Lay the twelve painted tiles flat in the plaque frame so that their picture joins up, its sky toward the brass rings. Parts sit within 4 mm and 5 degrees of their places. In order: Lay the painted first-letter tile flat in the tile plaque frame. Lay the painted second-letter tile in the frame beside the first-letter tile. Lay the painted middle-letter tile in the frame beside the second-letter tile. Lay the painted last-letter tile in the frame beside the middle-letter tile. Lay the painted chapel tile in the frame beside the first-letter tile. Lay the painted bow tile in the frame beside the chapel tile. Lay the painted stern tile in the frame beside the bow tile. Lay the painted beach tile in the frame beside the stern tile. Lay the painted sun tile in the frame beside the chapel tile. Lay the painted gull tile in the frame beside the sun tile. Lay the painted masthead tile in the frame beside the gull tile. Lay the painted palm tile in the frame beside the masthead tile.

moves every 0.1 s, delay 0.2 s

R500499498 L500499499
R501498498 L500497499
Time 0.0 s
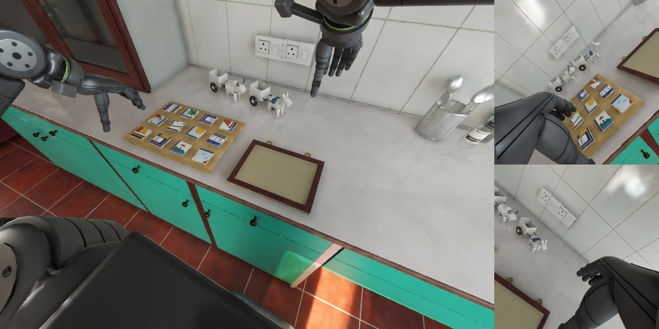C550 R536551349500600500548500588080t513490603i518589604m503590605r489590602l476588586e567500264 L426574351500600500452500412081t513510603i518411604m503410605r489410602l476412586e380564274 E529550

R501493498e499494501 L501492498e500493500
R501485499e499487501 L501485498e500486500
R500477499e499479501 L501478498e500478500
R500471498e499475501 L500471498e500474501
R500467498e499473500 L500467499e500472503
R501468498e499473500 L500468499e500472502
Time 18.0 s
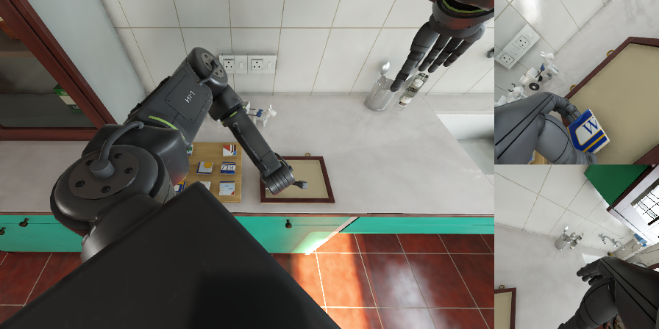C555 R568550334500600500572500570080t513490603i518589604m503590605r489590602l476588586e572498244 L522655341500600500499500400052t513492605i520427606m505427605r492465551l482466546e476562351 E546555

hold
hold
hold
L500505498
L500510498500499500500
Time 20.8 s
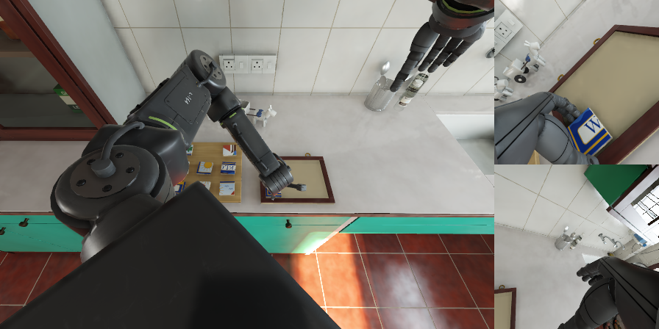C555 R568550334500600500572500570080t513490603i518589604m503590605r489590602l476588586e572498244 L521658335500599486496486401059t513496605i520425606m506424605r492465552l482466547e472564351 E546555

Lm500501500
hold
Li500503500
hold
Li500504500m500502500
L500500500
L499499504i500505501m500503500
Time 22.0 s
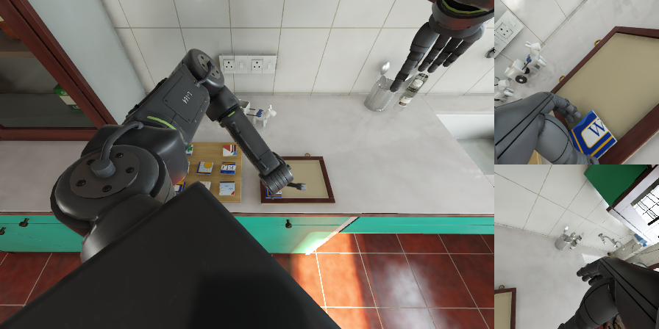C555 R568550334500600500572500570080t513490603i518589604m503590605r489590602l476588586e572498244 L521656336500599485495485401058t513497605i520428606m505425605r492465552l482466547e470563351 E546555

L490490505499524501500r500500502l501501502e468492501
L485491508497534501500i500499500l500500501e448495498
L482492510496542502500e436500493
L480494511496545502500r500501501e434503488
L480495511496544502500e442504485
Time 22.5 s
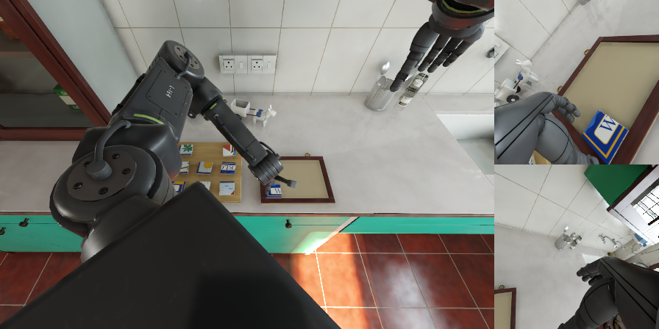C555 R568550334500600500572500570080t513490603i518589604m503590605r489590602l476588586e572498244 L516652339493598484460482410059t513497605i520424605m505425605r492465555l482467550e454560351 E546555

L482496510497542502500e456499487
L484497510498539502500e468497489
L485498508499536501500e477496491
L486498507500533501500e482495493
L487499506500530501500e486497494
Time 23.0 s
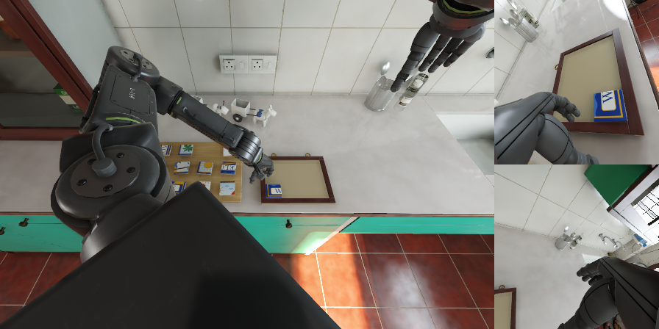C555 R569550334500600500572500570080t513490603i518589604m503590605r489590602l476588586e572498244 L509651344480597488417477450059t513497605i520424605m505425605r492466555l482467550e436560346 E546555

L488499506500528501500e489499495
L488499505500527500500e492498496
L489499505500526500500e494499497
L489499505500526500500e494499497
L488500505500525500500
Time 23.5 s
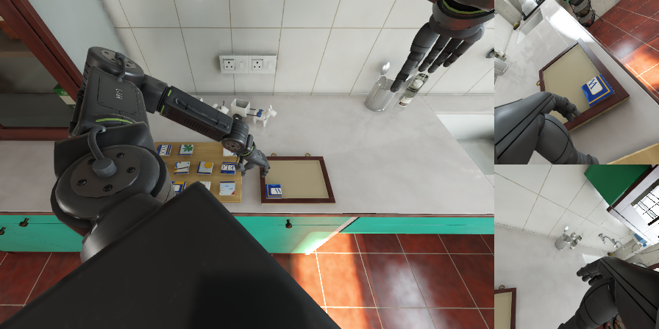C555 R569550334500600500572500570080t513490603i518589604m503590605r489590602l476588586e572498244 L503650347476597498403476492059t513497605i520424605m505425605r492466555l482467550e431558343 E546555

L488500504500526499500
L488500505500526498500
L487500505500528498500
L486500506500530498500
L485500506499533498500
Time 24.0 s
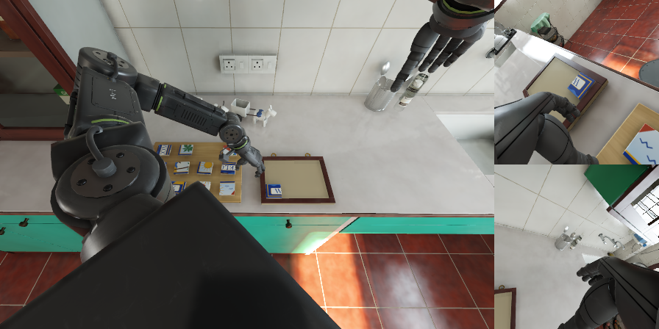C555 R569550334500600500572500570080t513490603i518589604m503590605r489590602l476588586e573498244 L497651350479598506407478529059t513497605i520424605m505425605r492466555l482467550e428558342 E546555

L483501507498536497500
L481501509497540496500
L479502510496544495500
L478503512494548494500
L477505513492551495500e524507511
